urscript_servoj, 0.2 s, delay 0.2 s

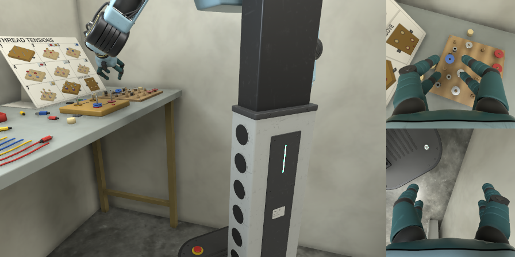R joints -12 5 -13 26 -53 -2 92, 134 -260 528, 22 -1 -98, 88 -42 20, 112, tips 19 -66 131, 19 66 131, -19 66 131, -19 -66 131. L joints 7 35 -3 90 56 -53 61, 573 323 945, 65 -32 -69, -43 -90 1, 39, tips 19 27 131, 19 -28 131, -19 -27 131, -19 27 131. Torso joints 829. Base. Camera -653 503 1076, 86 -40 -31, -42 -91 -1
servoj([-0.2025, 0.0944, -0.2344, 0.4479, -0.9195, -0.0300, 1.6076]) # right
rq_move(0) # right
set_thumb([0.019, -0.066, 0.131]) # right
set_index([0.019, 0.066, 0.131]) # right
set_middle([-0.019, 0.066, 0.131]) # right
set_ring([-0.019, -0.066, 0.131]) # right
servoj([0.1165, 0.6076, -0.0606, 1.5713, 0.9790, -0.9247, 1.0678]) # left
rq_move(167) # left
set_thumb([0.019, 0.027, 0.131]) # left
set_index([0.019, -0.028, 0.131]) # left
set_middle([-0.019, -0.027, 0.131]) # left
set_ring([-0.019, 0.027, 0.131]) # left
set_torso([0.829])
set_base([0.000, 0.000, 0.0000])

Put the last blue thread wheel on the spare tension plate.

servoj([-0.2067, 0.0939, -0.2292, 0.4529, -0.9229, -0.0291, 1.6061]) # right
servoj([0.4114, 0.4784, -0.1890, 1.1114, 1.1405, -0.8703, 0.6646]) # left
rq_move(168) # left
set_base([0.000, 0.000, -0.0004])
